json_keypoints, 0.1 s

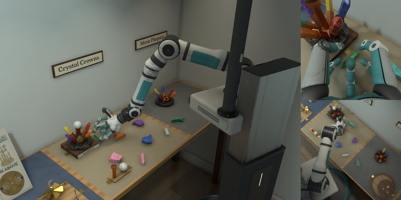R 515 561 844, 41 69 -60, 26 -72 -65, 48, tips 0 -41 147, 38 -12 147, 20 28 146, 12 -17 103, -33 -11 146. Camera -797 1010 1776, 76 -45 -47, -51 -86 1
{"arm": {"points": [466.0, 478.8, 916.7, 506.0, 585.7, 866.4, 523.5, 537.0, 822.6], "thumb": [0.0, -40.8, 146.6], "index": [38.5, -12.4, 146.7], "middle": [20.4, 27.8, 146.3], "ring": [11.7, -16.7, 103.2], "little": [-32.8, -11.2, 146.2]}}

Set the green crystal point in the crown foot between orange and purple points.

{"arm": {"points": [467.8, 481.6, 912.2, 507.8, 588.4, 861.9, 525.4, 539.7, 818.1], "thumb": [0.0, -40.6, 147.1], "index": [38.9, -12.6, 146.9], "middle": [20.5, 27.5, 146.4], "ring": [12.0, -16.9, 103.8], "little": [-33.1, -11.2, 146.3]}}
